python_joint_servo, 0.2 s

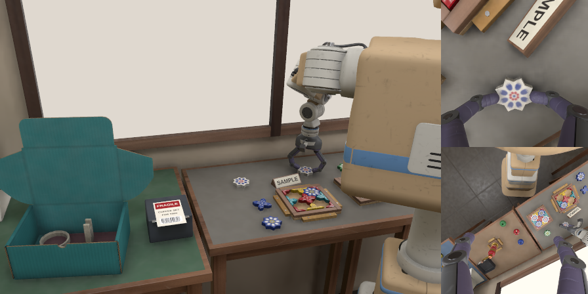R joints 156 -15 -128 67 -74 79 69, 343 -53 512, 0 0 -100, 0 100 0, 126, tips 0 -74 146, 0 74 147. L joints 73 22 -110 35 -61 11 16, 471 368 7, 0 0 -100, 6 100 0, 44, tips 0 31 130, 0 -30 131. Torso joints 594. Base. Camera -889 173 732, 84 33 -43, 37 -93 1
right.servo_j([2.730, -0.255, -2.238, 1.168, -1.292, 1.385, 1.200])
right.gripper.move(0.126)
right.move_thumb(0.000, -0.074, 0.146)
right.move_index(0.000, 0.074, 0.147)
left.servo_j([1.268, 0.388, -1.922, 0.617, -1.057, 0.193, 0.272])
left.gripper.move(0.044)
left.move_thumb(0.000, 0.031, 0.130)
left.move_index(0.000, -0.030, 0.131)
torso.move(0.594)
base.move(0.000, 0.000, 0.000)

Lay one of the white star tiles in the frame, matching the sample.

left.gripper.move(0.029)
left.move_thumb(0.000, 0.029, 0.130)
left.move_index(0.000, -0.023, 0.129)
